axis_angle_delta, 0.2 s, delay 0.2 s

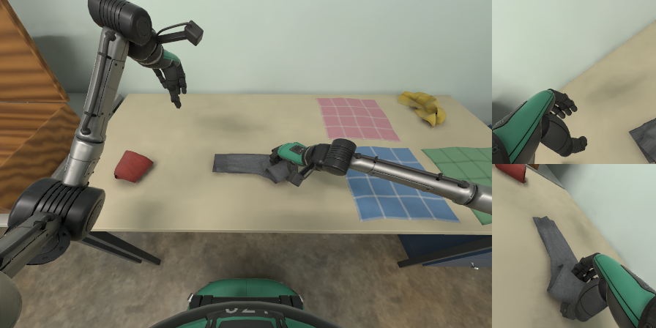R 482 -114 803, 11 7 -99, 81 57 13, 55, tips 15 10 124, 21 80 125, 4 81 125, -13 81 122, -27 83 111. L 585 182 1005, 0 1 -100, -100 -6 0, 51, tips 15 -14 124, 21 -79 125, 4 -80 125, -12 -80 121, -27 -82 109. Base. Head 0 45. Camera 136 0 1285, 61 0 -79, 0 -100 0

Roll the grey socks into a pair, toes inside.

right position: 0.3 0.2 -0.1; rotation: -0.20 0.98 0.04 0.3; gripper: 2.6; thumb: 0.2 2.5 -0.4; index: 0.0 -1.4 -0.2; middle: 0.0 -0.8 -0.1; ring: 0.0 -0.8 0.0; little: -0.1 -0.6 -0.2
left position: 0.0 0.0 0.0; thumb: 0.0 0.0 0.0; index: 0.0 0.0 0.0; middle: 0.0 -0.1 0.0; little: 0.0 0.0 0.0
base: 0.0 0.0 0.0
